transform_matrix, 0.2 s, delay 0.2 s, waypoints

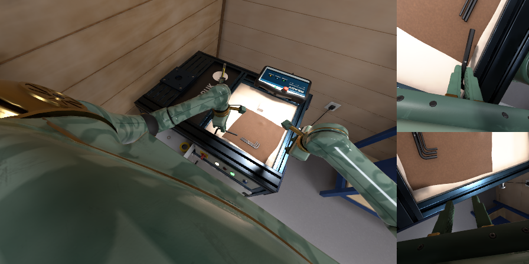R 479 -149 1022, 43 0 -91, 91 -2 42, 33. L 429 127 958, 4 -24 -97, -98 -18 1, 8. Base. Head 34 60. Camera 79 38 1519, 41 28 -87, 57 -82 0
right matrix: 0.013 0.905 0.425 0.479 1.000 -0.016 0.003 -0.149 0.010 0.425 -0.905 1.022; gripper: 0.033
left matrix: 0.178 -0.983 0.040 0.429 -0.952 -0.182 -0.245 0.127 0.248 0.006 -0.969 0.958; gripper: 0.008
base: 0.000 0.000 0.000
head: 0.602 1.050

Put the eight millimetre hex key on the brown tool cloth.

right matrix: 0.013 0.905 0.425 0.479 1.000 -0.016 0.004 -0.149 0.010 0.425 -0.905 1.022
left matrix: 0.009 -1.000 0.003 0.465 -0.968 -0.010 -0.252 0.075 0.252 -0.001 -0.968 0.951; gripper: 0.005
head: 0.593 1.048
